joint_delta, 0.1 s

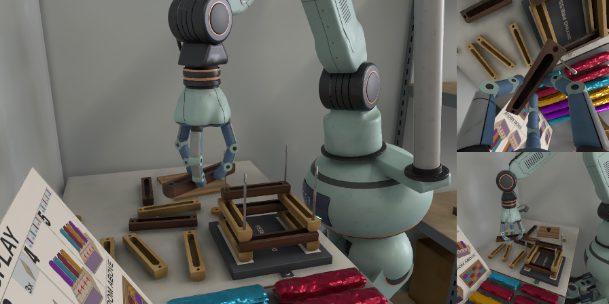R joints -33 18 98 -6 57 -88, 402 257 200, 0 -1 -100, -55 83 0, 34, tips 0 -25 148, 21 13 147, -21 13 147. Torso joints 248. Base. Camera 537 885 444, -26 -92 -31, -96 27 0

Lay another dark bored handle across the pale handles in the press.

R459445546500516635485t500518492i494487496m505488496 B500500500
